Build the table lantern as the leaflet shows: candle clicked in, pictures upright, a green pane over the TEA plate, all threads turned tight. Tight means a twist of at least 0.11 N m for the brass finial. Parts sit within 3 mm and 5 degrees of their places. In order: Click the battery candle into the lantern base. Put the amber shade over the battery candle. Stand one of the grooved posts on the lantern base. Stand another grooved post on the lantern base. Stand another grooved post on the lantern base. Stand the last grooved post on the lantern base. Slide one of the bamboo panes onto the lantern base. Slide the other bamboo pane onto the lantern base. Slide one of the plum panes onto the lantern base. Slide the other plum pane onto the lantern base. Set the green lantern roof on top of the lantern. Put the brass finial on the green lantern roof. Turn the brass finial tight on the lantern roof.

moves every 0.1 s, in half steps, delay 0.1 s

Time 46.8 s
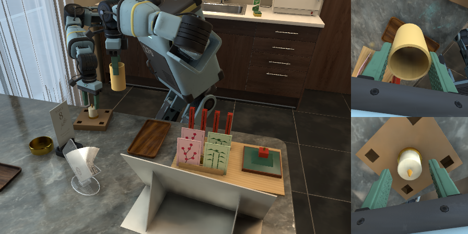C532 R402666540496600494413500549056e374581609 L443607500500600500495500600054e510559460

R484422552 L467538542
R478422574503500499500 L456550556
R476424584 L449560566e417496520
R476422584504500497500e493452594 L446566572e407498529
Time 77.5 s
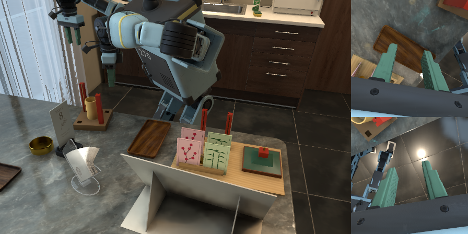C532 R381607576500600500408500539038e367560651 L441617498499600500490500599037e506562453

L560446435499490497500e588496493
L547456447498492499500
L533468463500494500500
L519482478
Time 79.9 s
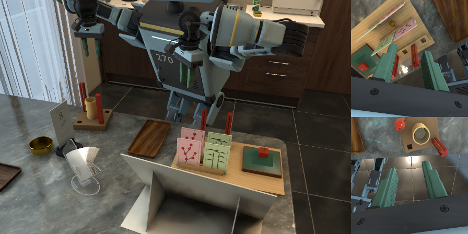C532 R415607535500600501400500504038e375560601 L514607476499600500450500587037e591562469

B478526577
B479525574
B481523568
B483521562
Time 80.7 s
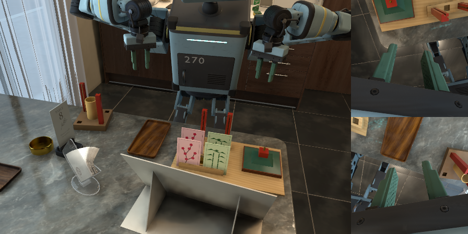C532 R468607508500600500406500465038e405560553 L582607492499600500420499560037e655562516

B497505514
hold
hold
hold
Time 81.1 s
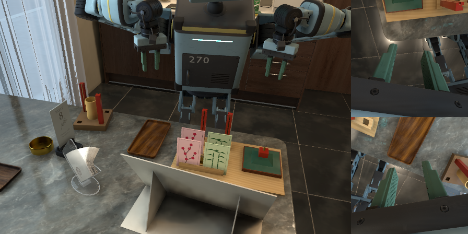C532 R475607506500600500408500460038e410560547 L590607496499600499417500556037e662562523

hold
hold
hold
hold
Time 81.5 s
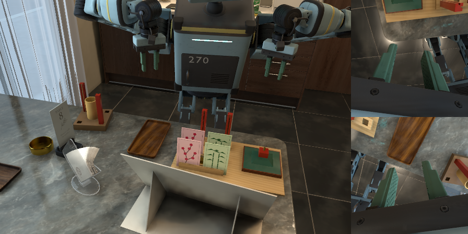C532 R475607506500600500408500460038e410560548 L589607495499600500417500556037e662562523

hold
hold
L490512502500496500500
L476526504500492500500
L460542505500490500500
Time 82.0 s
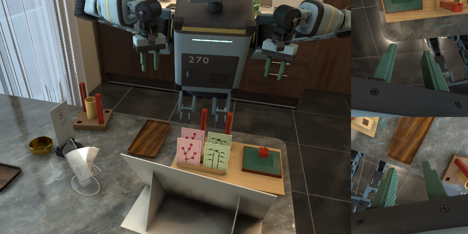C532 R475607506500600500408500460038e410560548 L589608496499600499416500555037e661562522

L446554506500486500500
L437566508500482500500
L430574509500480500500e442502450
L427576510500478500500e434504449
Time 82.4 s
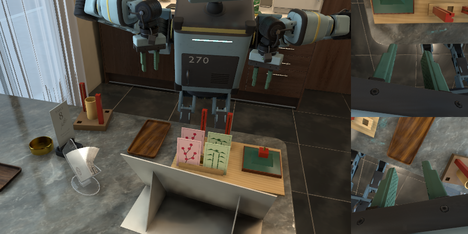C532 R475607506500600500408500460038e410560548 L576621497500600500410500544037e650563512

L427574510500478500500e431510450
L436568509499482502500e436516457
L446558507499484502500e446516465
L458542504499488502500
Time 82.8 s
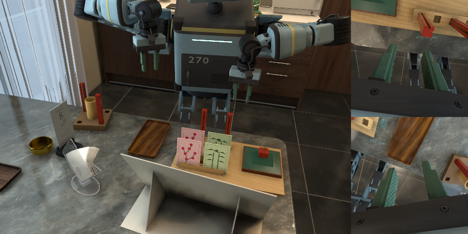C532 R475607506500600500408500460038e410559548 L561637499500600499405500530037e635566502

L472528502502492501500
L487512500
L497504501
hold
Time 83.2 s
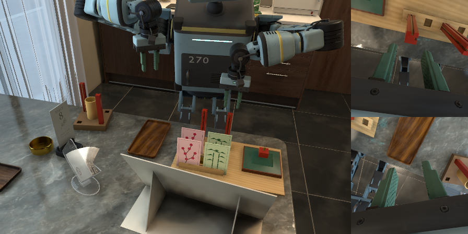C532 R475607506500600500408500460038e410560548 L556642500500600500403500525037e631568499

hold
L497514488498498499500
L495532478
L496550480
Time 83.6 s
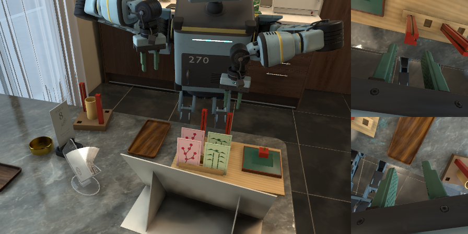C532 R475607506500600500408500460038e410560548 L555644498500600499403500524037e630570499

L498560490
L500554496
L501538498e494514495
L500518500
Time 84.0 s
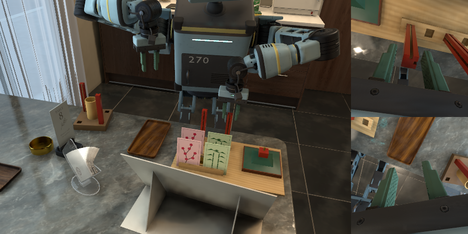C532 R475607506500600500408500460038e410560548 L555656496500600500403500524037e628576496

hold
hold
L500500500
L500500500500500500463
hold
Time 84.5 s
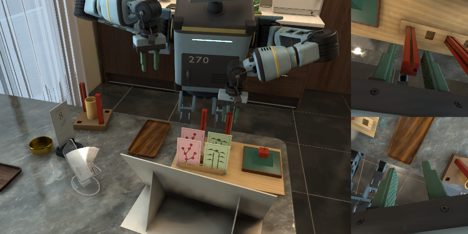C532 R475607506500600500408500460038e410560548 L555657496500600499403500524037e628576496

hold
hold
R503502499 L500498500
R515510501500506500500 L500482500
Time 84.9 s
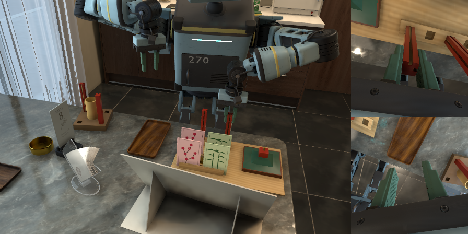C532 R475607506500600500408500460038e410560547 L555657496500600499403500524019e628576496

R533520500500512500500 L502464501
R554532499500518500500 L513444500500504500500
R573544499500524500500 L529430500500508500500
R589552500500528500500e560482438 L549420499502512501500
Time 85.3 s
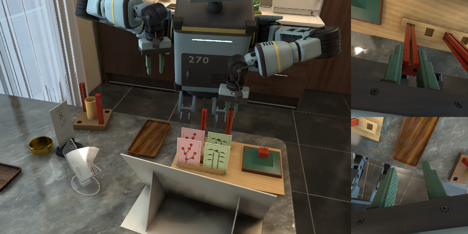C532 R483612505500600500405500470038e416558539 L557648496500600499404500526019e633570499

R596558499500532500500e574480433 L564416500502518501500
R598558498500532500500 L569416499500520500500
R600560499498532499500 L569416499501520498500e567470554
R598560498498534499500 L569418499501520498500
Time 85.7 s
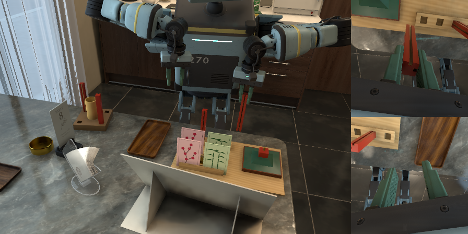C532 R505625505499600501400499493038e434555524 L570629496499600499408499539019e648564510

R597558497498534499500 L569418499500520500500
R589554498498530499500e593506453 L564426500500518500500
R578546499499524497500e585508465 L554436499501514498500
R558534499499518497500 L538452498501510498500
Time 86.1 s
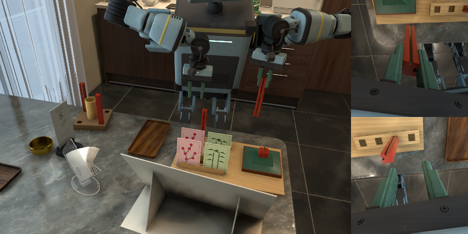C532 R525637505499600500401499517038e455557513 L585612496499600500414499552019e660562521

R537524497500514500500 L525470499501508498500
R519510498 L512484499
hold
R500500500 L500500500
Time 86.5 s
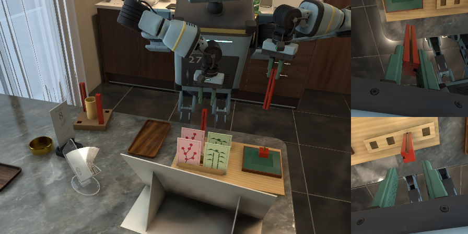C532 R532642505499600500403499525038e461558511 L590606496500600500417500555019e661562523

hold
hold
hold
R496516489499500497500
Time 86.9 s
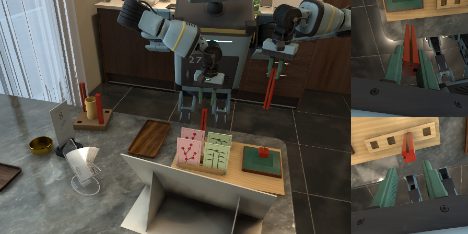C532 R532642505499600500403499525038e461558511 L590607496500600500417500555019e661562523

R492534480
R492552483
R497560492500498500500
R499552497
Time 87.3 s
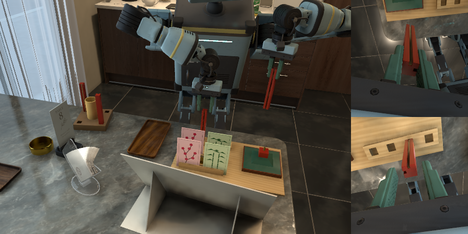C532 R531650502501600500403501525038e460563509 L590607496500600500417500555019e661562523

R500536500e510514494
R500520500
hold
hold
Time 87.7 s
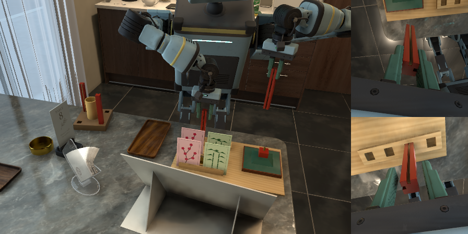C532 R531657501500600500403500524038e462567508 L590606496500600500417500555019e661562523

hold
R499500502500500500462
hold
hold
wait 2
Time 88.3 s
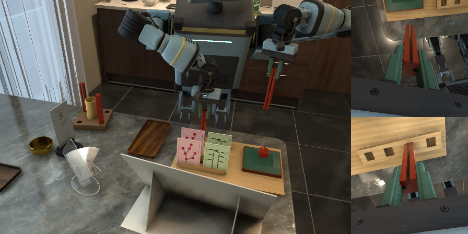C532 R531657502500600500403500524020e462567508 L590607496500600500417500555019e661562523

hold
R501496498
R500482500
R496464500
R481444502500494500500
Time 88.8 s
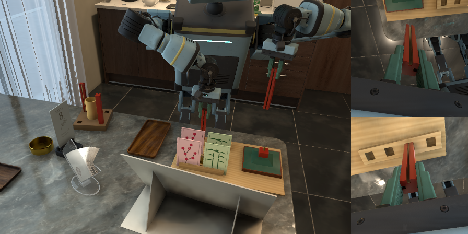C532 R531654502501600500403501524020e460565508 L590607496500600500417500555019e661562523

R459432503500486500500
R435430507500478500500e427464538
R417434507500472500500e412466549
R411434506500470500500
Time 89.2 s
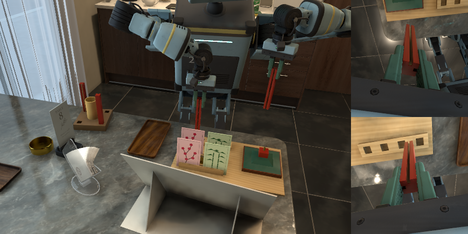C532 R522642502501600499401501514020e450559514 L590607496500600500417500555019e661562523

R410434508501470503500
R410432508501468503500
R410432508502468501500
R408434507502470501500e424502572
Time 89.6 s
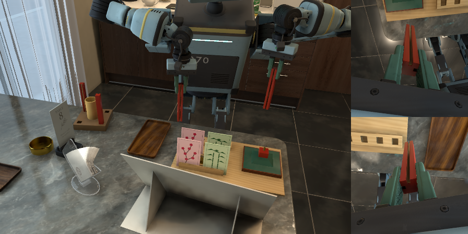C532 R500625504501600499401501488020e425556531 L590607496500600500417500555019e661562523

R409434505499470502500e432502574
R418440505499472502500e441514563
R431448505502476501500e455528543
R448464502502482501500e469526527
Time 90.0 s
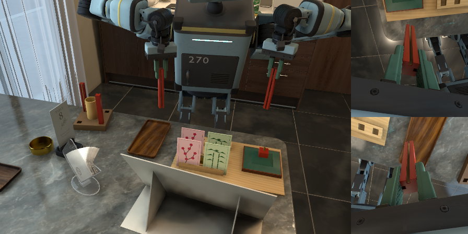C532 R481611506501600499406501467020e412559544 L590606496500600500417500555019e661562523

R464476501501488503500
R482486500
hold
hold
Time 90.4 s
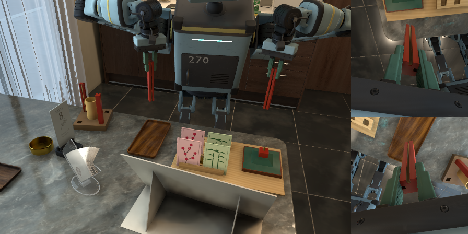C532 R475607506500600500408500460020e410561547 L590607496500600500417500555019e661562523

hold
hold
B501499495
B503498487
B504496478
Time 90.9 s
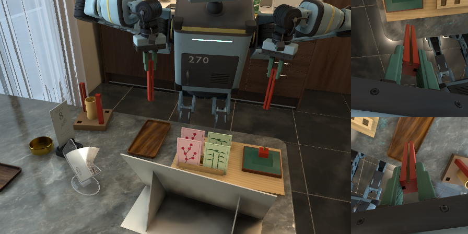C532 R474607507500600500408500461020e409561549 L589607495500600500417500556019e660562520

B506494470
B508493461
B509492453
B510490446
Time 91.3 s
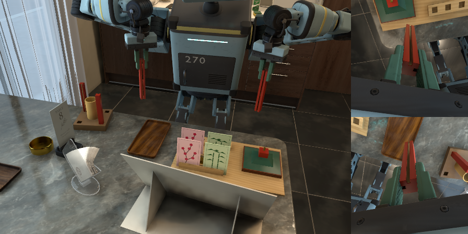C532 R462607511500600500404500471020e401561561 L575607488500600500423500564019e647562505

B511489440
B512488434
B513487428
B514486425
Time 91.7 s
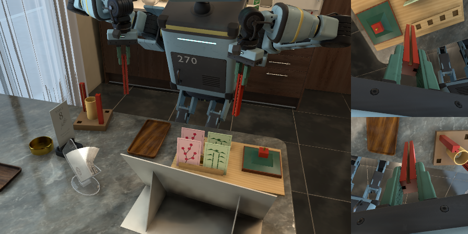C532 R442607523500600500401500489020e391561585 L549607479500600500437500578019e621562481

B515486422
B515486420
B515485419
B515485419
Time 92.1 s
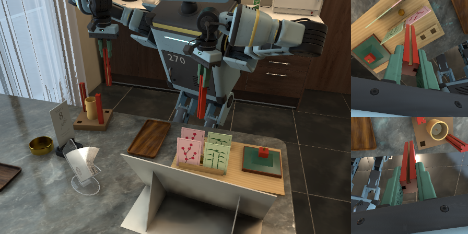C532 R421607543500600500401500514020e386561616 L514607475500600500457500591019e584562459

B514485420
B514485422
R502500501 B514486426
B513488430
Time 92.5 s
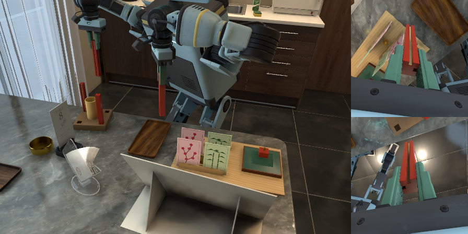C532 R405607569500600500407500537020e388561647 L478607480500600500480500598019e544562448

B512489435
B511489441
B510490448
B509492455
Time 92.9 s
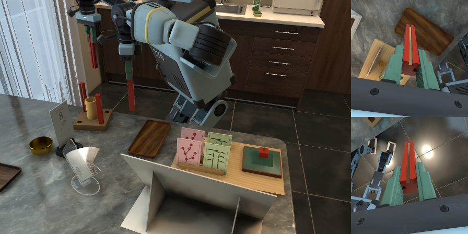C532 R397607591500600500416500554020e395561670 L452607490500600500500500600019e511562445

B507494463
B505495471
B504496480
B502498489
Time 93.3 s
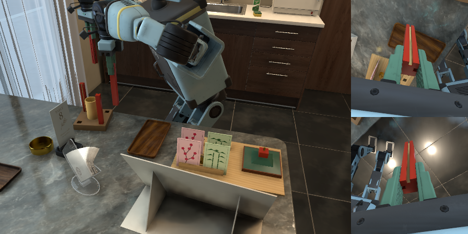C532 R394607603500600500422500563020e400561681 L438607497500600500510500599019e495562447

hold
hold
hold
hold
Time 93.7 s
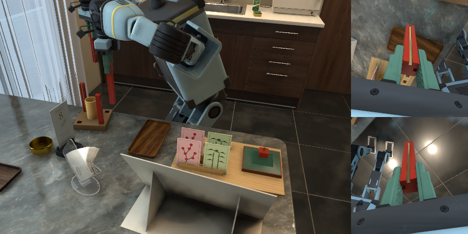C532 R394607605500600500423500563020e401561681 L437607498500600500511500599019e494562447

hold
L486510507502512501500
L472524511503526504500
L455540521504544506500
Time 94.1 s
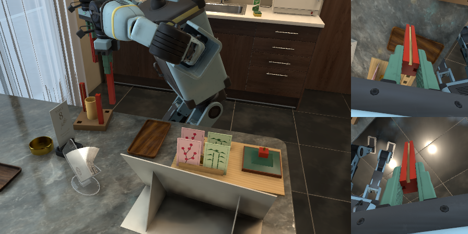C532 R394607605500600500423500563020e401561681 L435608499500600501518499598019e492563447

L441552527505558509500
L432560532505566509500e444526511
L426564534506570512500e442528515
L424566535505572513500e441534516
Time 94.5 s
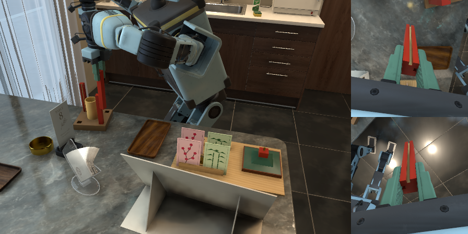C532 R394607605500600500423500563020e401561681 L424618504496600505553498585019e483567448

L424566535502572514500e440540518
L425566533501572516500e442542524
L426566534500572518500e447544523
L429562533500566518500e454542522
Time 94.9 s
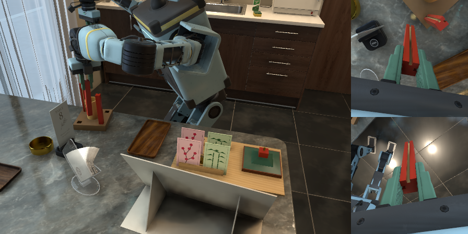C532 R394607605500600500423500563020e401561681 L408633512491599511589503545019e470575453

L437556530499560517500e458538524
L452540522499546515500e471524519
L467528513500530509500e480516515
L484512506500514504500e490510506
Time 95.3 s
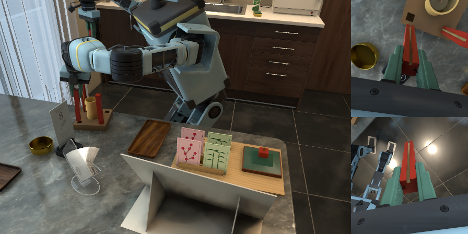C532 R394607605500600500423500563020e401561681 L394645519485597517599515501019e460584459

L496504500499504502500
L500498500
hold
L501500503
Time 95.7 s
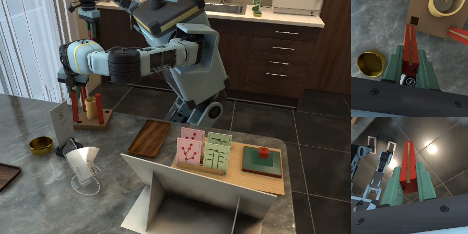C532 R394607605500600500423500563020e401561681 L392646519484597517599516497019e459584459

L502504514
L503510526
L504516529
L503516521
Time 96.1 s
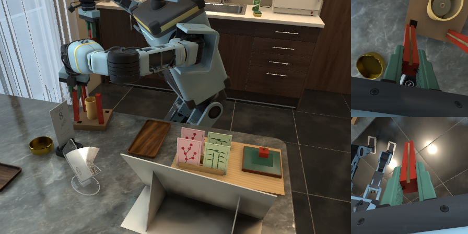C532 R394607605500600500423500563020e401561681 L393648523484597517599516497019e457585461

L501514512
L501510503
L500508500
L501506498
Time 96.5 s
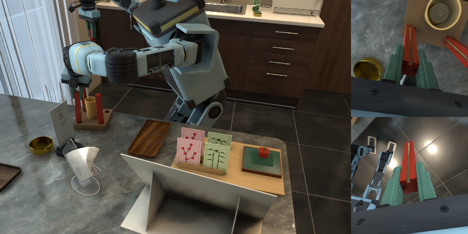C532 R394607605500600500423500563020e400561681 L393651525485597517599516497019e456587461

L508504493
L512502488
L505502494497500496500
L496502503491500491500
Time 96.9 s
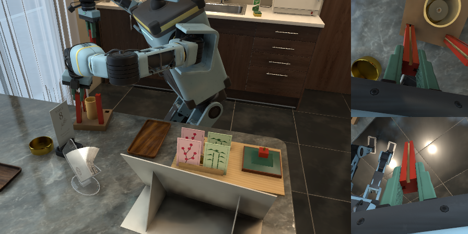C532 R394607605500600500423500563020e401561681 L394651524484597518598517497019e458587460

L487504514485500486500
L482506518482500482500
L482508520482500482500
L484512519485500486500e456490556
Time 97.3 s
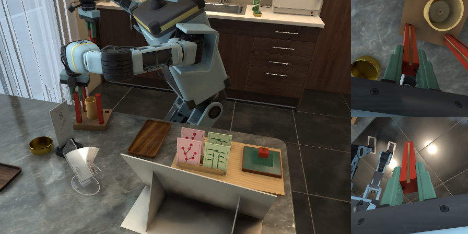C532 R394607605500600500423500563020e400561681 L391652527494600508600506496019e448585470

L489514515490500493500
L494514508495500496500
L496512503
L499508502
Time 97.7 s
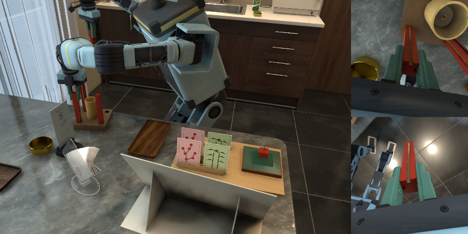C532 R394607605500600500423500563020e401561681 L389655529500600501600500495019e444585476

L499504502
hold
hold
L499502502502500501518
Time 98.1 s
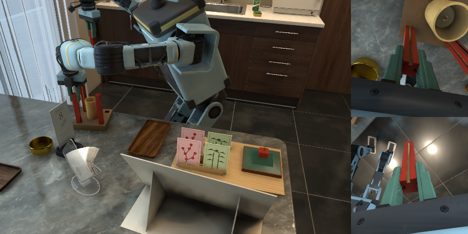C532 R394607605500600500423500563020e401561681 L389656529500600501600500495019e444586476

hold
hold
hold
R505504494500504500500 L500486500
